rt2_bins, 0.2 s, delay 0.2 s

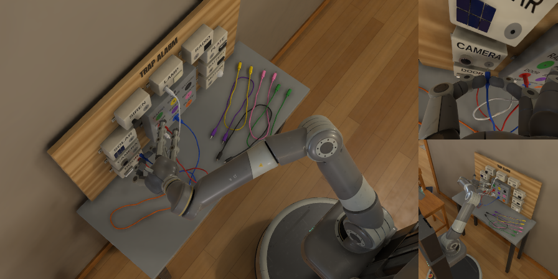R 702 361 168, 84 -9 -54, 11 -94 33, 5, tips 0 -16 159, 30 126 156, 0 12 161, -30 126 156. Base. Camera 234 574 1490, 26 -28 -92, -70 -71 3

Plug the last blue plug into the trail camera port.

0 130 128 129 128 128 128 255 128 128 128 128 128 128 128 128 128 128 128 128 128 128 128
